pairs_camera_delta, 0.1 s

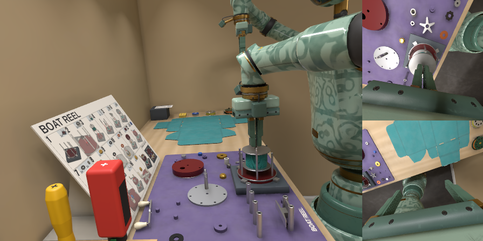R 274 -306 1070, 10 97 24, 19 -25 95, 110. L 202 57 648, 9 97 24, 100 -9 -3, 5. Base. Camera 358, -10 -97 -24

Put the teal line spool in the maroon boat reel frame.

R: position x=+0 y=+0 z=+0 | L: position x=+0 y=+6 z=+2 rotation rx=+0.5 ry=-0.1 rz=+0.0 grip=-5 | base forward=+0 left=+0 turn_left=+0.0
